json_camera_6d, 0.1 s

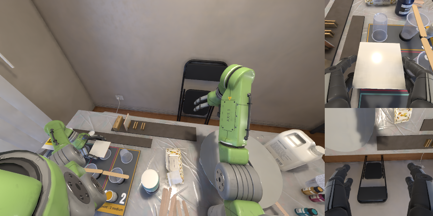R 243 0 626, 3 36 93, -99 -12 8, 126, tips 18 -74 147, 18 74 147, -18 74 147, -18 -74 147. L -397 256 779, 63 58 52, -14 74 -66, 100, tips 18 59 147, 18 -56 147, -18 -46 147, -18 50 147. Base. Camera 854, 0 -66 -75
{"right": {"position": [0.243, 0.000, 0.626], "rotation": [-0.136, 0.925, -0.355, -0.990, -0.116, 0.078], "gripper": 0.126, "thumb": [0.018, -0.074, 0.147], "index": [0.018, 0.074, 0.147], "middle": [-0.018, 0.074, 0.147], "ring": [-0.018, -0.074, 0.147]}, "left": {"position": [-0.397, 0.256, 0.779], "rotation": [0.762, -0.347, -0.547, -0.137, 0.740, -0.659], "gripper": 0.100, "thumb": [0.018, 0.059, 0.147], "index": [0.018, -0.056, 0.147], "middle": [-0.018, -0.046, 0.147], "ring": [-0.018, 0.050, 0.147]}, "base": [0.000, 0.000, 0.000]}

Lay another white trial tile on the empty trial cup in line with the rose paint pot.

{"right": {"position": [0.242, 0.000, 0.626], "rotation": [-0.136, 0.925, -0.354, -0.990, -0.116, 0.078], "gripper": 0.126, "thumb": [0.018, -0.074, 0.147], "index": [0.018, 0.074, 0.147], "middle": [-0.018, 0.074, 0.147], "ring": [-0.018, -0.074, 0.147]}, "left": {"position": [-0.397, 0.256, 0.779], "rotation": [0.762, -0.347, -0.547, -0.137, 0.740, -0.659], "gripper": 0.106, "thumb": [0.018, 0.063, 0.147], "index": [0.018, -0.061, 0.147], "middle": [-0.018, -0.054, 0.147], "ring": [-0.018, 0.056, 0.147]}, "base": [0.000, 0.000, 0.000]}
